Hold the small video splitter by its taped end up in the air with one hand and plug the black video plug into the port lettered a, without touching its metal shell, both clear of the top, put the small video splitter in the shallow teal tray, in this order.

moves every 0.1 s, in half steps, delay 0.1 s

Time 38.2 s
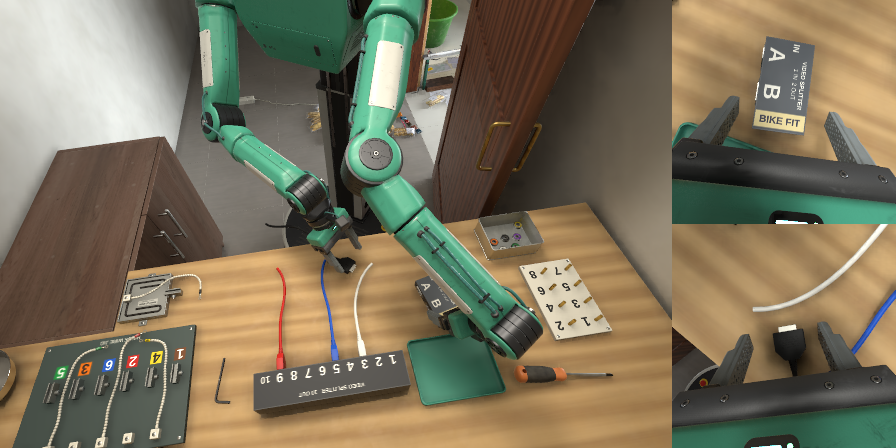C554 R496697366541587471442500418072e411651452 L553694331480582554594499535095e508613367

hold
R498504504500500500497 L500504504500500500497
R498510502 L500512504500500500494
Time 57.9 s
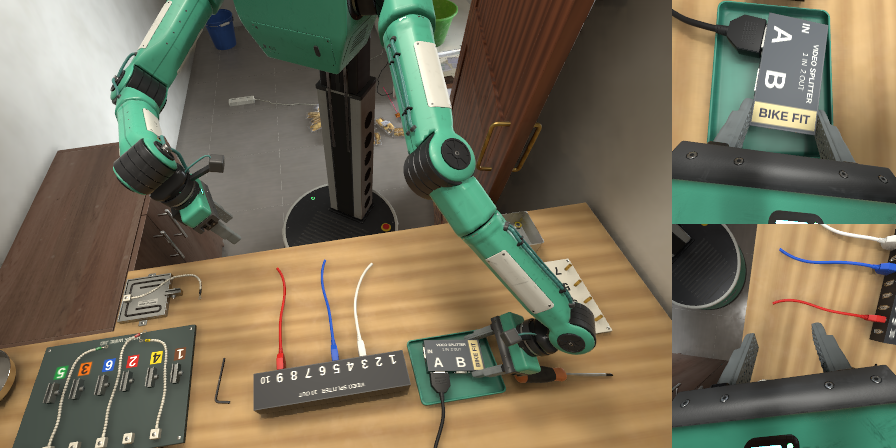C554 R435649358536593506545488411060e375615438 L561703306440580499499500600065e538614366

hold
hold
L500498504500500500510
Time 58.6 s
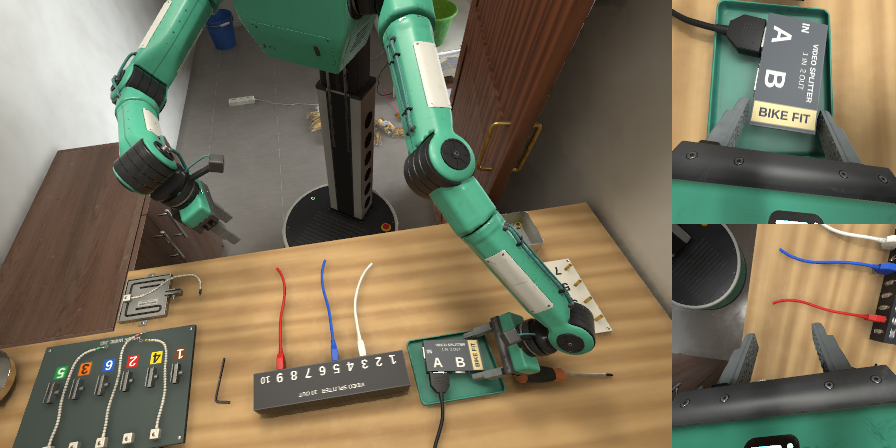C554 R435649358536593506545488411060e375616438 L561704306440580499499500600075e538614366

L498486504
L498472504
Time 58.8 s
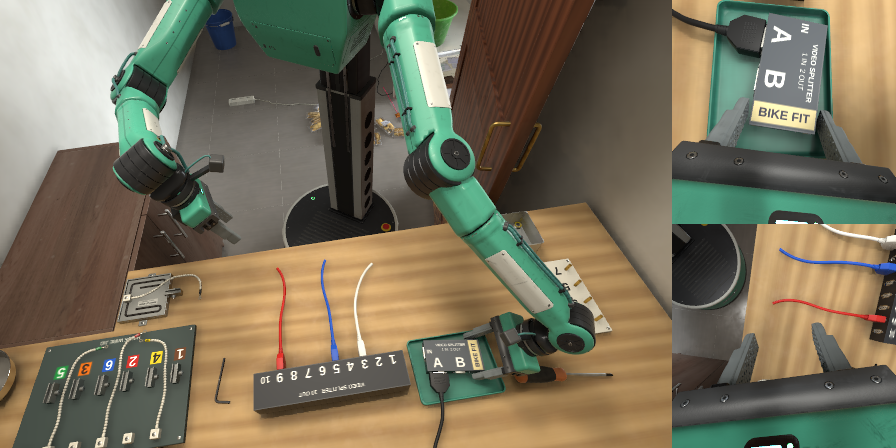C554 R435649358536593506545488411060e375616438 L561703306440580499499500600075e538614366

L502456502
L504442504500500500506
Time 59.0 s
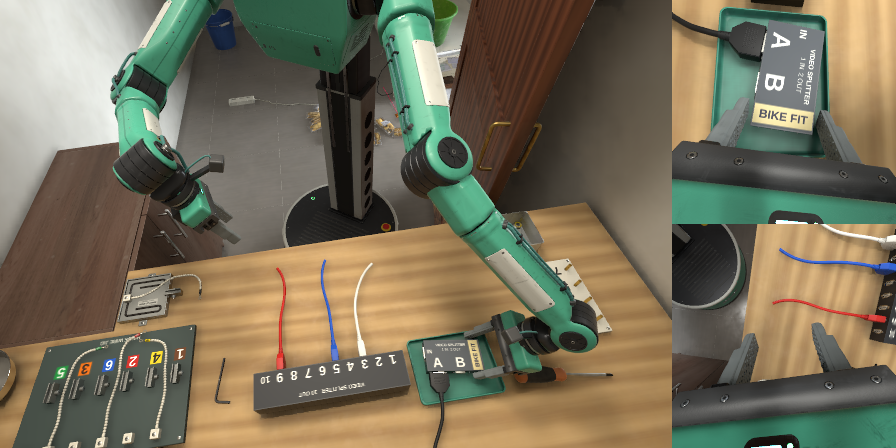C554 R435649358536593506545488411060e375616438 L562699306440580499499500600075e536611365

L510428505
L516420504500502500513e493452485
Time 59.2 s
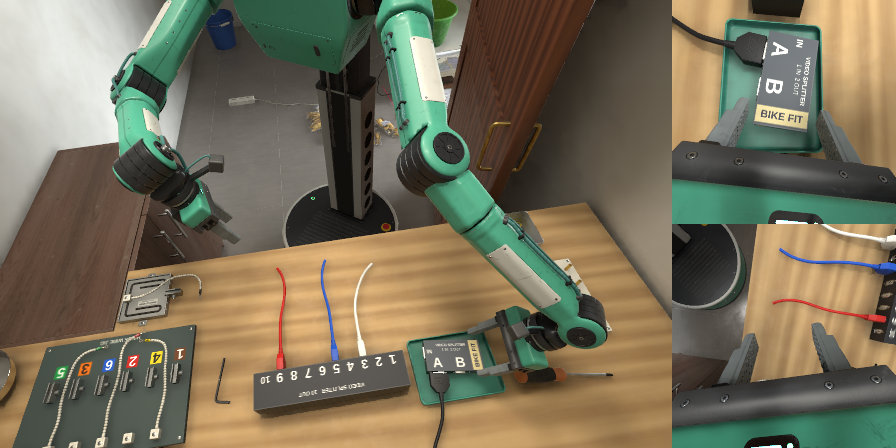C554 R435649358536593506545488411060e375616438 L562692306440580499499500600075e533607363

L522416502
L522418504500500500515
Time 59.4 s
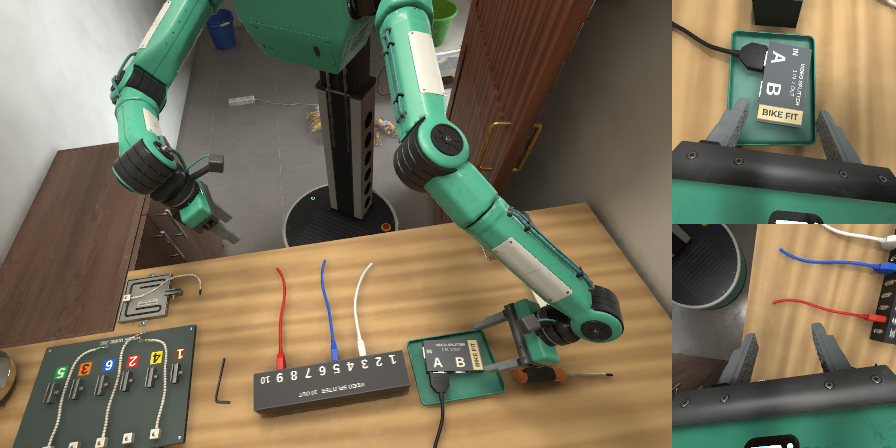C554 R435649358536593506545488411060e375616438 L565683306440580499499501600085e532601361

L516432506
L510452503
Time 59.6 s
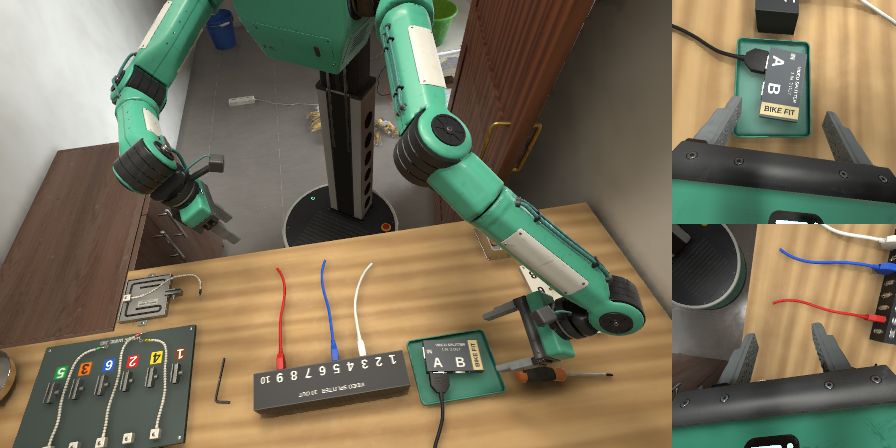C554 R435649358536593506545488411060e375616438 L567676306440580499499501600090e531597361

L504474502
hold
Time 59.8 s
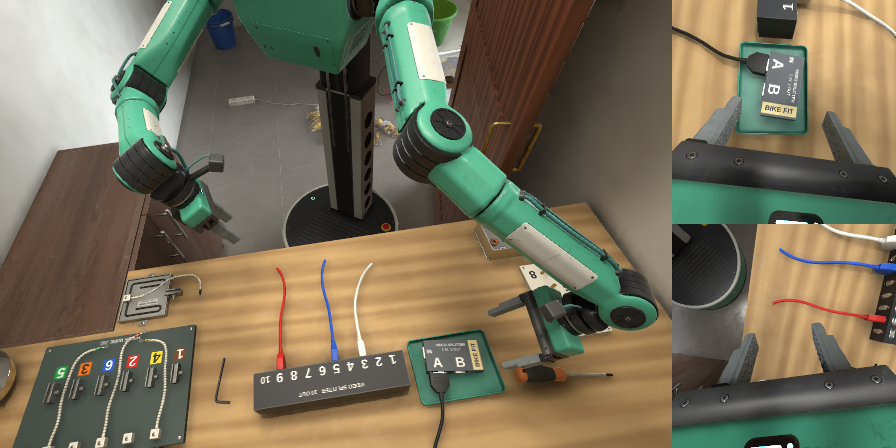C554 R435649358536593506545488411060e375616438 L567673306440580499499501600090e531596360

hold
hold
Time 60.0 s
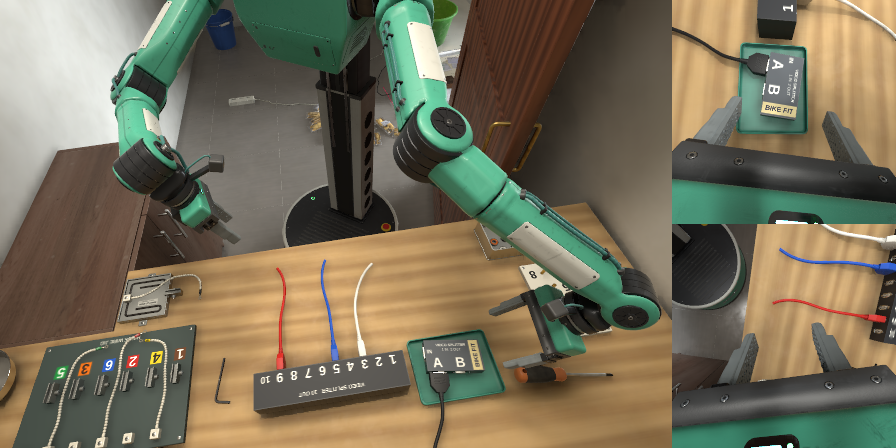C554 R435649358536593506545488411060e375616438 L567673306440580499499500600090e531595360

hold
hold
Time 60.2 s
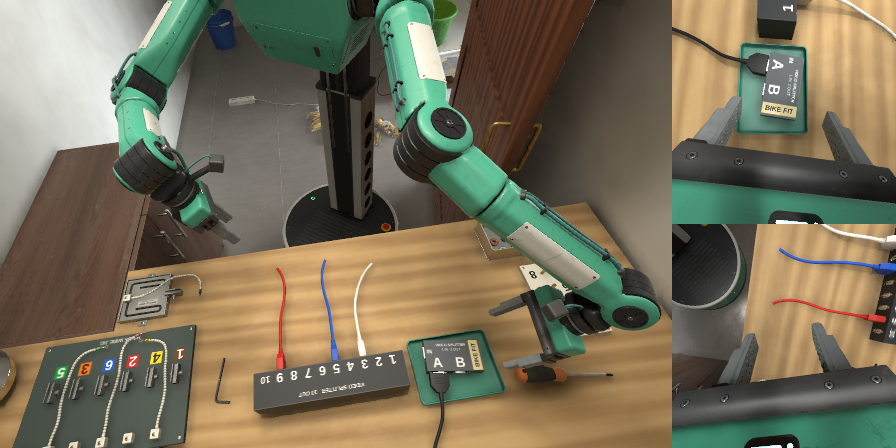C554 R435649358536593506545488411060e375616438 L567673306440580499499500600090e531595360

hold
hold
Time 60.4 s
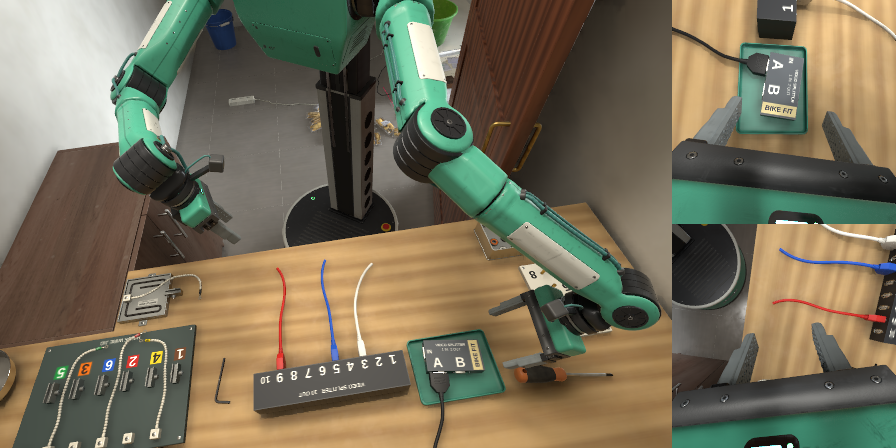C554 R435649358536593506545488411060e375616438 L567673306440580499499500600090e531595360

hold
hold
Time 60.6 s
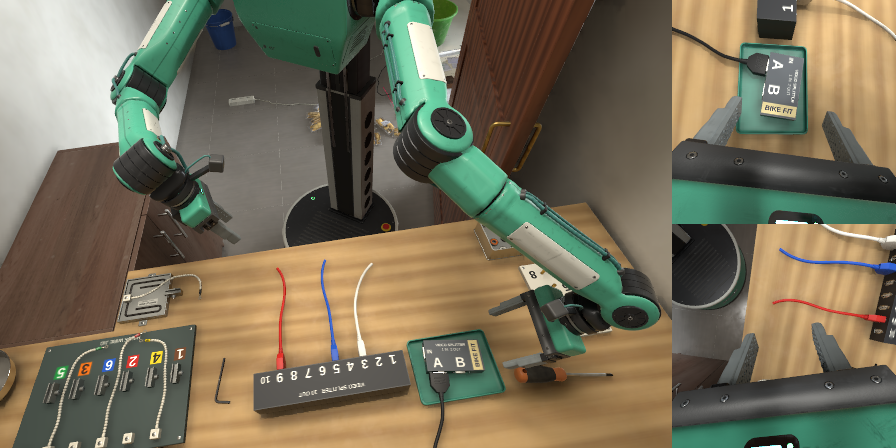C554 R435649358536593506545488411060e375616438 L567673306440580499499500600090e531595360

done
